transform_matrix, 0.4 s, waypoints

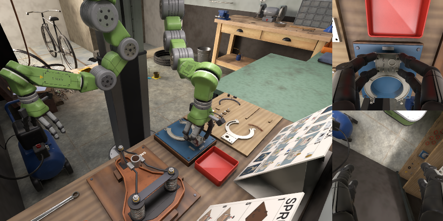R 69 -525 844, 0 0 -100, 87 50 0, 126, tips 18 -74 147, 18 74 147, -18 74 147, -18 -74 147. L 549 -113 870, 0 1 -100, -2 -100 -1, 42, tips 19 29 146, 18 -29 146, -18 -29 146, -18 29 147. Base. Camera 838 -564 1365, -59 57 -58, 69 72 1
right matrix: -0.501 0.866 -0.003 0.069 0.866 0.501 0.003 -0.525 0.004 -0.001 -1.000 0.844; gripper: 0.126; thumb: 0.018 -0.074 0.147; index: 0.018 0.074 0.147; middle: -0.018 0.074 0.147; ring: -0.018 -0.074 0.147
left matrix: 1.000 -0.018 -0.001 0.549 -0.018 -1.000 0.005 -0.113 -0.001 -0.005 -1.000 0.870; gripper: 0.042; thumb: 0.019 0.029 0.146; index: 0.018 -0.029 0.146; middle: -0.018 -0.029 0.146; ring: -0.018 0.029 0.147
base: 0.000 0.000 0.000

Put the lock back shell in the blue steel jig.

right matrix: -0.501 0.866 -0.003 0.069 0.866 0.501 0.003 -0.525 0.004 -0.001 -1.000 0.845
left matrix: 1.000 -0.018 -0.001 0.549 -0.018 -1.000 0.000 -0.115 -0.001 0.000 -1.000 0.868; gripper: 0.026; thumb: 0.018 0.021 0.144; index: 0.018 -0.016 0.143; middle: -0.018 -0.016 0.143; ring: -0.018 0.016 0.143
